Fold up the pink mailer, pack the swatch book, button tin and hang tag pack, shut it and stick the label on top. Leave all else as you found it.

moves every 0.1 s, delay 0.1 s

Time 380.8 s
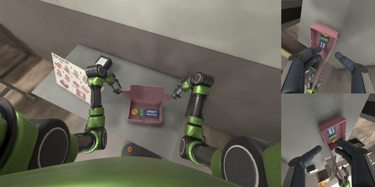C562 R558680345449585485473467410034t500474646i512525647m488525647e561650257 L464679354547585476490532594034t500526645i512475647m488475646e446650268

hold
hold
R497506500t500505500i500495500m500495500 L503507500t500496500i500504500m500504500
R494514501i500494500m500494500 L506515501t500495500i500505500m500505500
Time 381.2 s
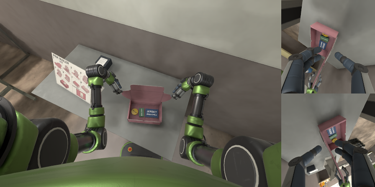C562 R558680346449585485473467410033t500474646i512525647m488525647e561650257 L464679355547585476490532594034t500526645i512475647m488475646e446650268

R491521501t500506500i500494500m500494500 L509522501500501500500i500505500
R490524502t500506500i500494500m500494500 L511524501t500495500i500505500m500505500
R490522502t500506500i500494500m500494500 L510522501t500495500i500505500m500505500
R492518502t500506500i500494500m500494500 L509518500t500495500i500505500m500505500
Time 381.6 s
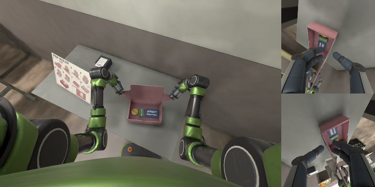C562 R555686347449585485473467410019t500482646i512518647m488518647e560650256 L467686355547585475491532594022t500520645i512481647m488481646e446650268

R494513501t500506500i500494500m500494500 L506513500t500495500i500505500m500505500
R497508501t500506500i500494500m500494500 L504508499t500495500i500505500m500505500
R498504500t500506500i500494500m500493500 Lt500495500i500505500m500505500
R499501499500502500500t500506499i500494499m500498499 L501501499501498500500t500495500i500505500m500505500
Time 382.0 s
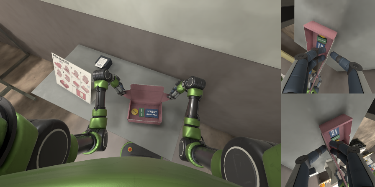C562 R554691347449585485473467410005t500489646i512511647m488512648e560650256 L469691356547585475491532594010t500514645i512487647m488487647e447650267

R499500496501508500500t500500499i500494500 L500500496501492500500t500495500i500505500m500505500
R498500491501515500500t500505498i500497498m500493497 L500499492501485500500t500495500i500505500m500501500
R496499487501524500500t500509496i500495497m500488496 L500499486501476500500t500501500i500505500
R495499483501530500500t500513494i500493496m500486495 L501499483501470500500t500497498i500502499m500504498
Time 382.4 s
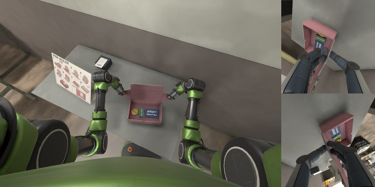C562 R553691346448585491463468413001t500491645i512505646m488511647e559651253 L469691354549585481481532593003t500510646i512492647m488488647e447651264

R494499483501533500500 L502500481501467500500t500492497i500504498m500509497
R492499483500535500500m500486494 L504500481501465500500t500486494i500506496m500511496
R490499484500536500500i500495498 L506500482500464500500t500486494i500506497m500512496
R488500485500536500500 L509500483500464500500m500513495
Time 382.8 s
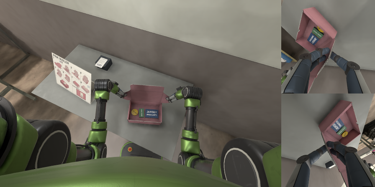C562 R551691342448585511434468432000t500492645i512504645m488511647e557652241 L470691350552585501449531580000t500509645i512496645m488489647e447652251

R485500485501536500500 L512500483500464500500i500505498
R482501485501536500500 L515501482502464499500
R479502485503535500500 L518502481503465499500
R477505484506534500500 L520505479507466499500
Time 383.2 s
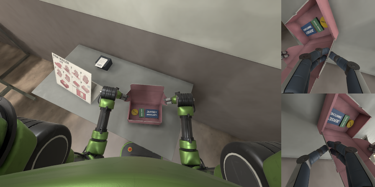C562 R547691338457585531412469463000t500492645i512505645m488510647e557651230 L474691345548585522421530553000t500509645i512496645m488490647e445651240

R478510479514529498500 L518510476515471499500
R480516475522523495500i500492496m500489496 L515516472523478500500i500508496m500509496
R483521471528517493500 L511522469529483501500
R486526469531513492500 L508527467531487502500
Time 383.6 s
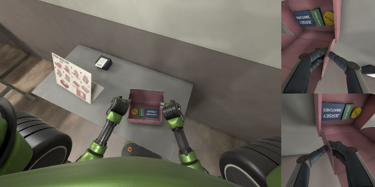C562 R541694331474579556404476489000t500492644i512507646m488508646e564648219 L479694338536578550408523530000t500508644i512494646m488492646e436648230

R490532470531510491500i500490495m500491497 L504533469532490502500
R494536473530508491500 L500536473531492503500t500489495i500511495m500507497
R497536479527506492500 L498536479529494502500
R499532484523505494500 L497532484524495501500
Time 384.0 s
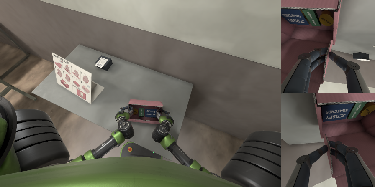C562 R538704323490557582401489496000t500492644i512507646m488507646e580644215 L479704328526557578404511524000t500508644i512493646m488492646e419644228

R500521490516503496500 L498522490516497500500
hold
hold
Rt500510496i500489494m500492496 Lt500490496i500513494m500507498
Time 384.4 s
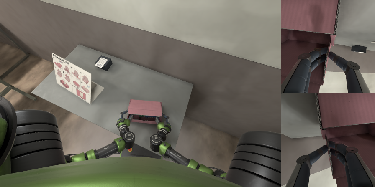C562 R538710319495542591400494497000t500492644i512507646m488508647e584645221 L479710325523542588403506522000t500507644i512493646m488492646e416645235

L499502500500500501500
hold
R500501500
hold
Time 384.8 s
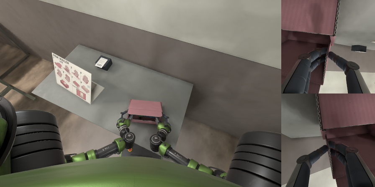C562 R538710319495542591400494497000t500492644i512507646m488508646e584645222 L479710325523541588403506522000t500507644i512493646m488492646e416645236

L499501500t500495498i500507497m500504499
L499501499t500499500i500501500m500501500
L498497492t500502500i500499500m500499500
L497492479t500503500i500498500m500497500
L488485470498500500500t500504499i500497499m500496499
L475481470495501500500t500508500i500492499m500492499
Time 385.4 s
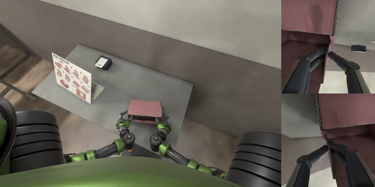C562 R538710319495542591400494497000t500493644i512507646m488508646e584645222 L479709322523541588403506522002t500509645i512490647m488490647e414644237

L463480481491499499500t500516501i500483499m500484500
Rt500509497i500487494 L456479495487494497500t500523501i500479498m500477499
L452478506484489496500t500527501i500474496m500475497
L459473517480480493500t500523500i500477498m500479498
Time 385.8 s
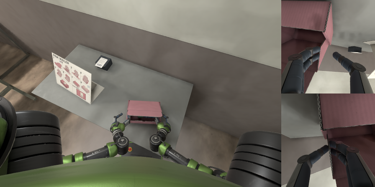C562 R538710319495542591400494497000t500494644i512508646m488509647e584645222 L469703315522549585402509520038t500525645i512471647m488469647e403638232

L469467529475469491500i500487500m500489500
L488470542470472488500i500497501m500498501
L512481554467490484500i500502501
L532496560470514480500m500502500
